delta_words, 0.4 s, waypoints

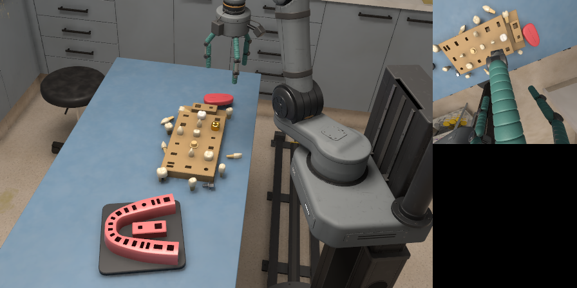R 79 758 1264, 0 100 0, -22 0 98, 119. Base. Camera 1869, 3 64 77, 100 -5 0

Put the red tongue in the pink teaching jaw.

R left 33 down 79 away 129 ccw 19 close 42 B500500500
